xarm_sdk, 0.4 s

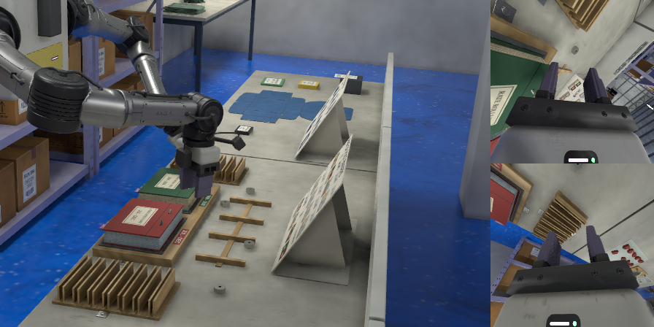R 544 -213 273, -3 0 -100, 78 -62 -3, 45. L 389 442 133, 62 31 -72, 56 46 69, 45. Base. Camera 918 -1672 862, -17 93 -33, 98 20 6
right.set_servo_cartesian([543.9, -212.6, 273.3, -178.4, 1.0, 51.7])
right.set_gripper_position(406)
left.set_servo_cartesian([389.2, 441.7, 133.2, 136.2, 6.2, 123.0])
left.set_gripper_position(403)
base.move(0.0, 0.0, 0.0)

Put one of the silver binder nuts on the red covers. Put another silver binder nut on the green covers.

right.set_servo_cartesian([579.5, -192.1, 179.4, -179.2, 0.2, 69.4])
left.set_servo_cartesian([439.4, 455.1, 126.3, 150.6, 6.4, 135.6])
base.move(0.1, -0.1, 0.0)
